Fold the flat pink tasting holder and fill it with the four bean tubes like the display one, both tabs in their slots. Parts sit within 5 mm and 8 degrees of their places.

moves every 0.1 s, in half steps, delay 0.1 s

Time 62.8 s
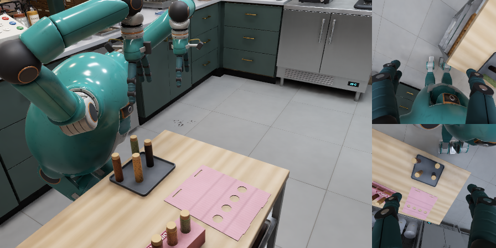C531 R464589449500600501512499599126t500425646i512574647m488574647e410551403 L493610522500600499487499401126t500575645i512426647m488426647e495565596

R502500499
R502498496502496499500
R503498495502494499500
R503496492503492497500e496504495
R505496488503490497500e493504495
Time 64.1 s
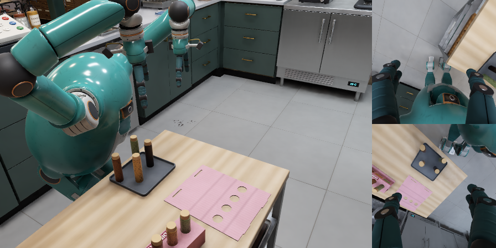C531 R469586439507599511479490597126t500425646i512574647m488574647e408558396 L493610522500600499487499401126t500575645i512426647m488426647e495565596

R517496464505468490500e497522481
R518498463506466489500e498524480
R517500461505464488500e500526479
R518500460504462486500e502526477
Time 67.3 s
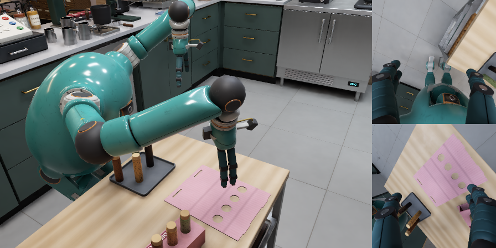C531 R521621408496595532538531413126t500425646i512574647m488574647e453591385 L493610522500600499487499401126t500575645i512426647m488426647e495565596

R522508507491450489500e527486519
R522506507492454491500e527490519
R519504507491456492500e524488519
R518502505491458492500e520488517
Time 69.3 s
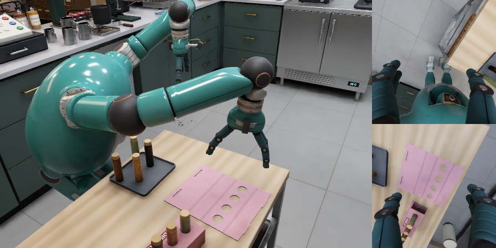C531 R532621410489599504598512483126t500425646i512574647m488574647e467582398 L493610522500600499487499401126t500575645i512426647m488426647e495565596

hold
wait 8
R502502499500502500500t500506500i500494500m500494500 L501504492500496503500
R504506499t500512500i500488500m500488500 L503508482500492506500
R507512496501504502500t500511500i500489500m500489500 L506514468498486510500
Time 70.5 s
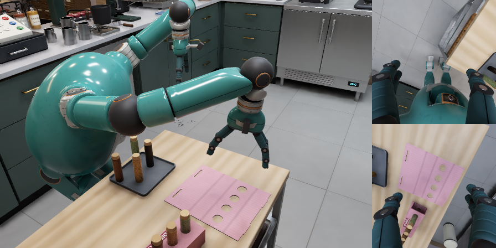C531 R533622410489599504598512482118t500432646i512567647m488567647e467583398 L493611520498600499490499400126t500575645i512426647m488426647e496565595

R510516494501506502500t500509499i500490499m500490499 L509520455498482513500
R512522492500508500500t500507500i500489500m500489500 L509526444499476517500
R515526492498510501500t500506500i500489500m500489500 L510530435499472520500
R518532490498512501500t500506500i500488500m500488500 L509532431497470521500
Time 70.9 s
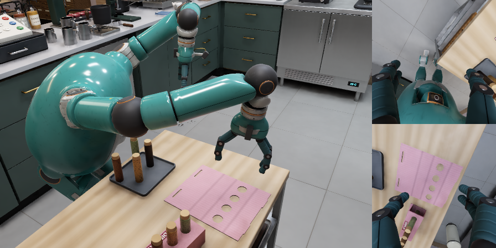C531 R535626409488599505596513477094t500442646i512553647m488553647e469585399 L495616508486599497508498400126t500575645i512426647m488426647e500568585

R519534489498514501500t500507500i500489497m500489497 L512532431497470521500e517518450
R521538487500516500500t500507500i500489492m500489492 L512532431497470521500
R524542487500516500500t500508500i500487486m500487486 L510530433496470520500
R522544486498514501500t500509497i500488487m500488487 L510532433496470520500
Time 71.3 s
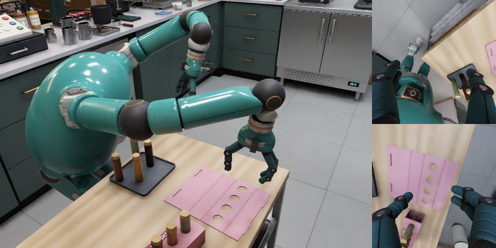C531 R540635406488599506593513466069t500451646i512537639m488537639e472588401 L497623493471595490531499405126t500575645i512426647m488426647e504573573

R521544487498514501500t500509493i500490492m500490492 L510530433496470520500
R519542489500514500500t500509490i500497497m500497497 L510532433497470521500
R518542490500512500500t500512487i500497499m500497499 L509532431497470521500
R513540491498510501500t500511490 L510536433496470520500
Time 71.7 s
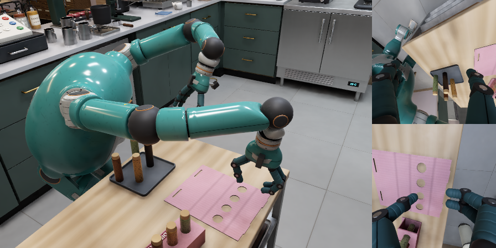C531 R544644403488599507589514456047t500464635i512528631m488528631e476593403 L498630478460589481551505414126t500575645i512426647m488426647e507581563

R512536492498508501500t500507497 L509538434496470520500
R510530494500506500500t500501504i500494498m500494498 L509544434497472521500
R507526496500506500500t500496502i500499500m500499500 L510548435496472520500
R506520498t500499497i500501500m500501500 L508546442496474517500
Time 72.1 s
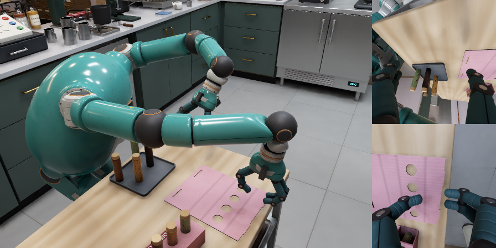C531 R546651402487599507586515452038t500469634i512524630m488524630e479597405 L500639463452582469568512427126t500575645i512426647m488426647e508591553

R506516498500502500500t500502496 L507540454496478514500
R503512497500502500500 L505530466498484510500
R502508499t500503499 L503520479498490507500e500514484
L501508489e498498494
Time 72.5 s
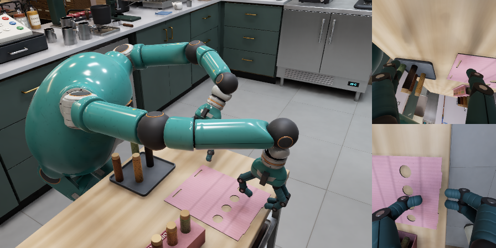C531 R547654402487599508586515450038t500471630i512527630m488527630e480599406 L501646455449577462575518436126t500575645i512426647m488426647e508597548

Rt500501500 Le500500497
hold
R500500500
hold
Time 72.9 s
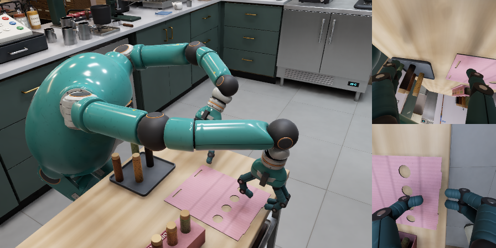C531 R547654402488599508586515450037t500472629i512527630m488527630e480599406 L501646454449577461575517436126t500575645i512426647m488426647e508597548

hold
R500514503 L495516491
R500526506500498500500 L490532482
R500526506 L491538487501502502500
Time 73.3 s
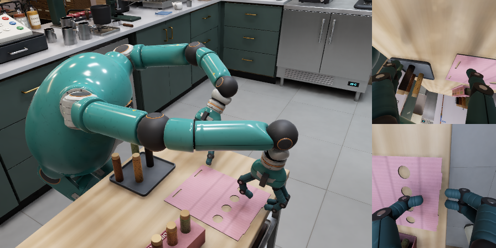C531 R547657402487599508586515451037t500472629i512527630m488527630e479600405 L500650452449577461575517436126t500575645i512426647m488426647e508599547

R500520503e496498498 L497534497
R500516500e497498500 L498530504500500500500
R500512500e499504498 L498530507
R496510501 L500530506
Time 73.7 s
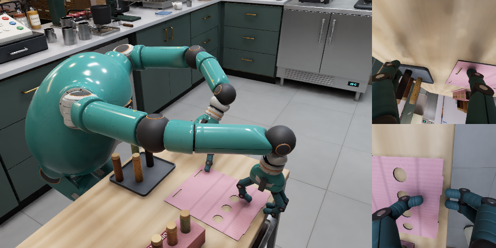C531 R546660403488599507586514451037t500472630i512527630m488527630e479601405 L499653452450576459575515435126t500576645i512426647m488426647e508601547

R494504505
R492504507m500500501
R491504505i500500501 Lt500498501
R494504505
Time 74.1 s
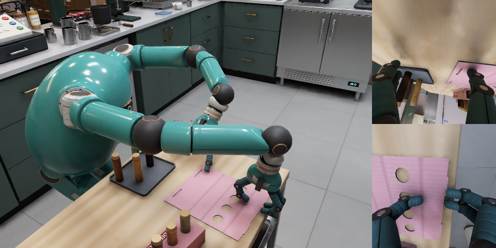C531 R545660404488599507586514451039t500472630i512529630m488527630e477600403 L499654452451577458575512435126t500576645i512426647m488426647e508601548

hold
Ri500496500
Ri500495500 Lt500498501
R500506500503498500500i500494500
R500500500512498492500i500493500 L500524503
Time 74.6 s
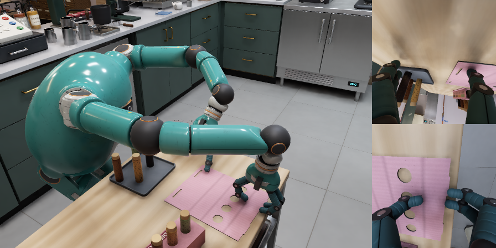C531 R545660404489599508586514451039t500472630i512531631m488527631e476600401 L499654452451577458575512435126t500575645i512426647m488426647e508601548

R500496500525498483500 L500526503
R499494498531498478500i500492499
R500494500531500478500i500492498
R501494502533504479500i500491497
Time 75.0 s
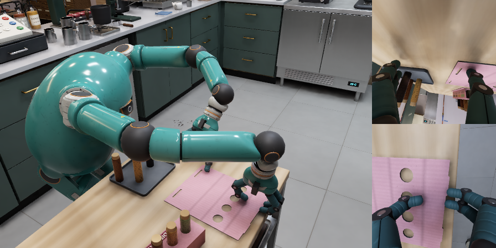C531 R545659404501597525588511453039t500472630i512530633m488527631e468601394 L499654452452577458575511435126t500575646i512426647m488426647e508601549

R501496504534508481500
R501496504534512484500i500491497
R502496506533514487500i500491496m500500499
R501496507535516491500i500491496
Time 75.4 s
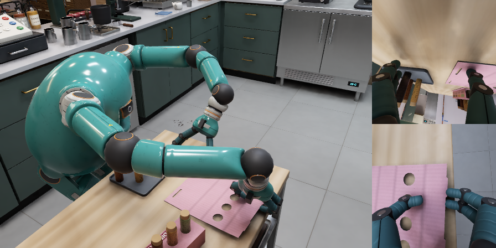C531 R545658405515589544586511450039t500472630i512529632m488527631e462603389 L500654452452577458575511435126t500575646i512426647m488426647e508601549

R502498509534518494500
R501498510528522502500m500499500
R502496511523526511500i500492497
R504494510520528517500 Lt500499500
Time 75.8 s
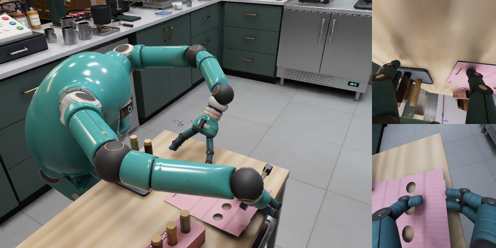C531 R546656407526575561576522439039t500472630i512527630m488529630e457607385 L500654452452577458575511435126t500575646i512426647m488426647e508601549

R507492505514530519500i500496499m500497500
R508486501508528522500i500500501m500496499
R508482501506526522500i500502501
R507488499503516513500i500504502m500496499
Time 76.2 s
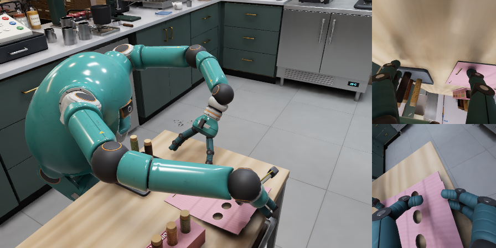C531 R547653408528573562557539428035t500472630i512519628m488529631e457605385 L499654452452577458575511435126t500575645i512426647m488426647e508601548

Ri500506502
Ri500507503m500496499 Lt500498501
R502502499i500507503
R502500499498502504500i500507503
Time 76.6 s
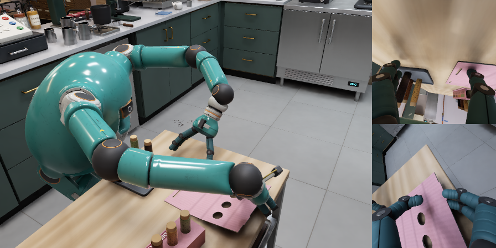C531 R547652408529574561553541426036t500472630i512523629m488528631e457605385 L499654452452577458575511435126t500575645i512426647m488426647e508601548

R501490502491508514500m500495498
R501478504483512523500i500507503
R500472506477512525500m500494497e521462521 Lt500498501
R498474507473508527500i500504502m500494497e524458524
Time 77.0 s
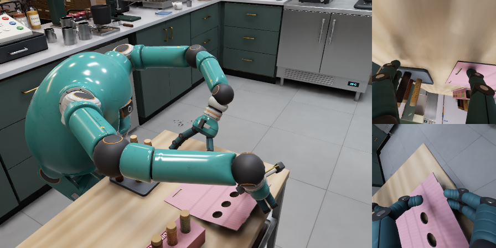C531 R547650409525580555545541420038t500472630i512526630m488528632e458602386 L499654452452577458575511435126t500575645i512426647m488426647e508601548

R492474509471504525500i500499499
R491474511470500524500i500497499m500497498
R485478513469494522500
R479480516469486519500
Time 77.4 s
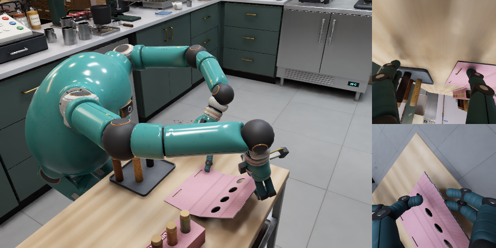C531 R545644410511593535536529411038t500472630i512529631m488525630e464594392 L499654452452577458575512435126t500575645i512426647m488426647e508601548

R472482519472478517500m500498499
R465484520479474513500 Lt500498502
R462486523488468508500m500499500
R460486521494464505500
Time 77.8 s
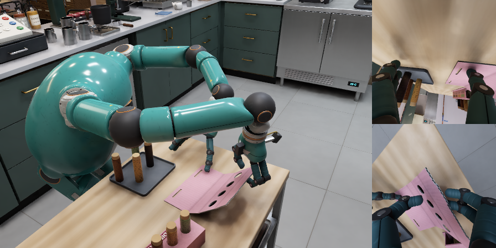C531 R537639414495599514549515414037t500472630i512527631m488526630e466588395 L499654452452577458575511435126t500575646i512426647m488426647e508601548

R468488515498466501500m500499500
R480492507501470502500 Lt500498500
R491498502501482502500
hold
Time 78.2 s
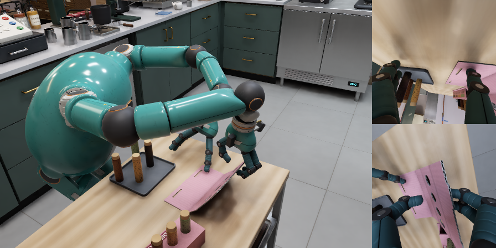C531 R531636417491599511568514428038t500472630i512527631m488527630e463587393 L499654452452577458575511435126t500575646i512426647m488426647e508601549

Lt500498500
hold
R500502500500500500500t500504500i500495500m500500501
R496500501499492498500t500505500
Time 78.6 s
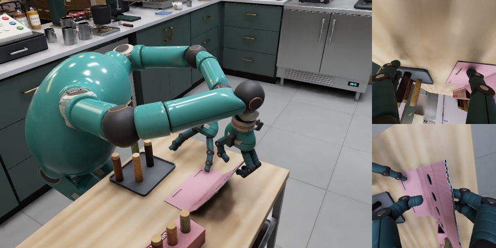C531 R530636417490599510569514429037t500473630i512526631m488527630e463587393 L500654452452577458575511435126t500575645i512426647m488426647e508601548

R490496504497486497500i500494500
R486492505497482497500t500503500i500499500
R486492505497480497500i500500499
R487494503497484497500t500502500
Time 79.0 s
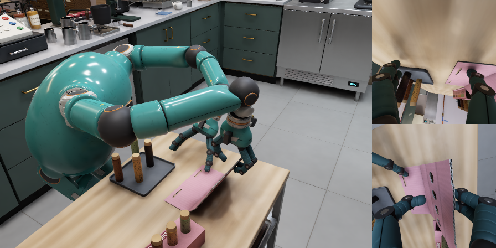C531 R527635418492599507578511438031t500477630i512525632m488527631e461586392 L499654452452577458575511435126t500575645i512426647m488426647e508601548

R490494504497488497500t500502500
R493496504497494497500t500502500 Lt500497502
R493498504497498497500t500502500
R497498503i500499500
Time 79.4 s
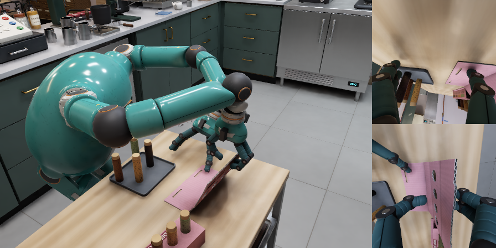C531 R525633419494600504581507442030t500480630i512526631m488527631e459586390 L499654452452577458575511435126t500575645i512426647m488426647e508601548

R500500500499500498500t500501500
R500500500497500497500i500499499
Rt500501500
R500500500500500497500t500498499i500497499m500498499
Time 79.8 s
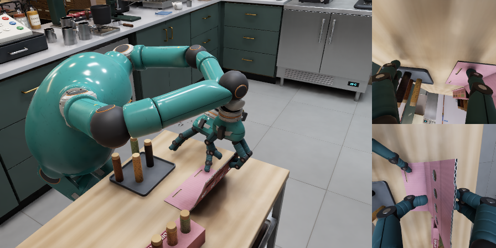C531 R525633420496600503582505442029t500481630i512527631m488527631e458585390 L499654452452577458575511435126t500575646i512426647m488426647e508601549

R502500499500500497500t500503497i500493497m500494497
R502500499499500498500t500508494i500488495m500489495
R500500500497500497500t500512493i500487494m500488495
R500498500t500508496
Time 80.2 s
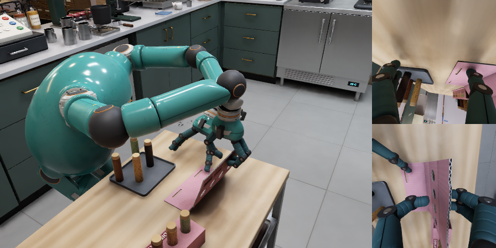C531 R524633420498600502582503442013t500488624i512518628m488519627e457585390 L500654452452577458575511435126t500575646i512426647m488426647e508601549

R500498500499500498500t500506498i500492497m500493498 Lt500497500
R500500500499500498500t500504500i500493498m500494499
R500500500499500498500t500505500i500493499m500494499
R500500500499500498500t500505499i500493499m500494499
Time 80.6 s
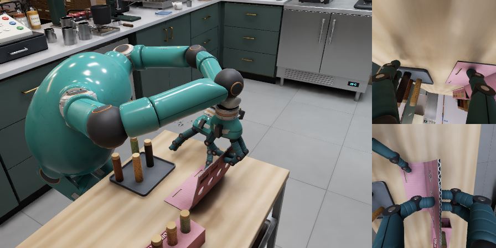C531 R524632420499600501582502442001t500493623i512512626m488512626e457585389 L500654452452577458575511435126t500575645i512426647m488426647e508601548

R500500500497500497500t500506498i500492498m500493499
Rt500507498i500491497m500492498 Lt500497502
R502502499499500498500t500508497i500490496
R502502499m500491496
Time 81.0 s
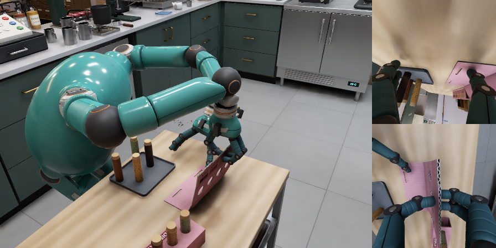C531 R524632420501600500582499442000t500494625i512511628m488511628e456585389 L499654452452577458575511435126t500575645i512426647m488426647e508601548

Rt500509495i500489495
R502504499m500490496
hold
Lt500497502
R490504506496500493500e485490495
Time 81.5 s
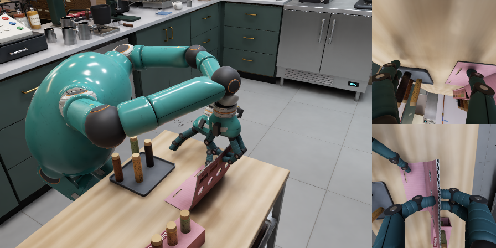C531 R524631420501600500582499442000t500495626i512510629m488510629e456585389 L499654452452577458575511435126t500575645i512426647m488426647e508601548

R476502518491500487500
R463504527486500481500
R455510531482500476500
R452518534480500475500 Lt500497501
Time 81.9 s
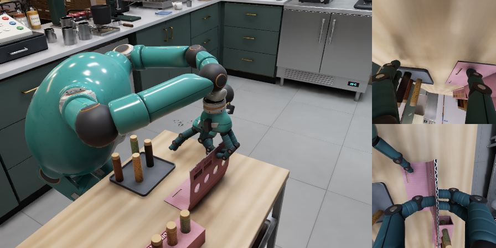C531 R518630425513599491581484443000t500495626i512510629m488510629e448583386 L499654452452577458575511435126t500575646i512426647m488426647e508601548

R452526534482500476500
R460530527484500479500
R472530519488500484500 Lt500496501
R484524509492500491500
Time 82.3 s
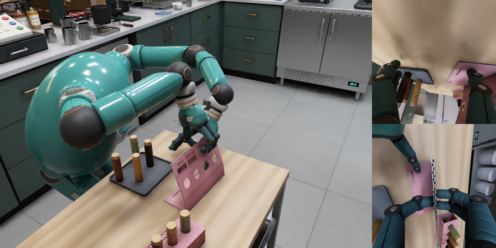C531 R508633432531593479576462447000t500494626i512510629m488510628e444582384 L499654452452577458575511435126t500576645i512426647m488426647e508601548

hold
hold
R515526487500502500500
R526538478499502498500
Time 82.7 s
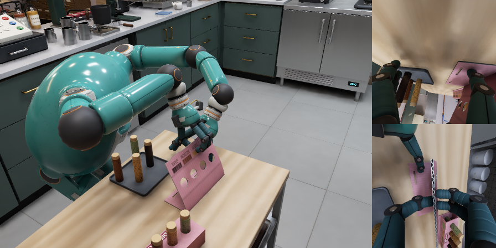C531 R507634433535591477574458448000t500494626i512510629m488510628e444583384 L499654452452577458575511435126t500576645i512426647m488426647e508601548

R527550476497500500500 Lt500495502
R523554480498500501500
R517550486
Lt500493503
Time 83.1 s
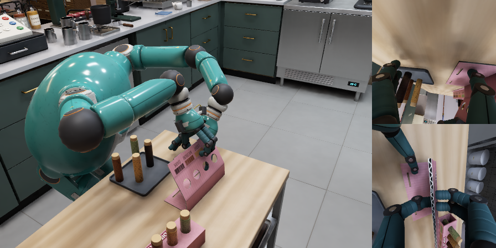C531 R510639430537590475573455448000t500493626i512509627m488509626e445585384 L499654452451577458575512435126t500577645i512426647m488426647e508601548

hold
hold
R500510497
hold
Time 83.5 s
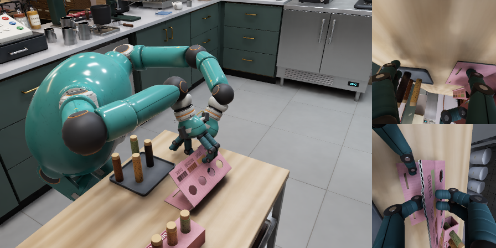C531 R511641429536590475573456448000t500493627i512510628m488510628e445585384 L500654452452577458575511435126t500575645i512426647m488426647e508601548

Rt500509494i500493497m500493497
R502510496t500504502i500496501m500497501
Rt500484516i500520518m500520518
Rt500453521i500546522m500546522
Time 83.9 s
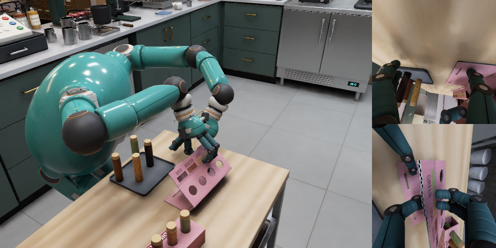C531 R511641429536590475573456448005t500490634i512512633m488512633e445585384 L500654452452577458575511435126t500575645i512426647m488426647e508601548

Rt500440514i500558515m500558515
Rt500454502i500537503m500540503
Rt500476496i500519496m500522496
Rt500488497i500514496m500510497
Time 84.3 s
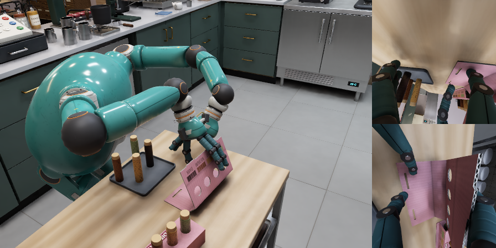C531 R511642429536590475573457448118t500431647i512566649m488568649e445585383 L500654452452577458575511435126t500575646i512426647m488426647e508601548

Rt500495499i500513496
Rt500499500i500506498m500501499
R503488495504500505500t500511499i500499500m500491499
R502468487509500513500i500497501m500489499 L500526506509500511500
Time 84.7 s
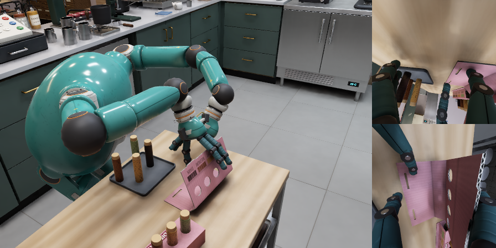C531 R511641429534591476574458447126t500430647i512576646m488570647e444585383 L500654452452577458575511435126t500575646i512426647m488426647e508601548

R503446482516500521500t500510499m500489500
R503430479520500525500t500501501i500494502m500499501e494480505 L498526504511500512500
R513430473521500530500t500495500i500498501m500501500 L498526504511500512500
R529438467522500531500t500499500i500491500m500497500 L498526504509500511500t500494502
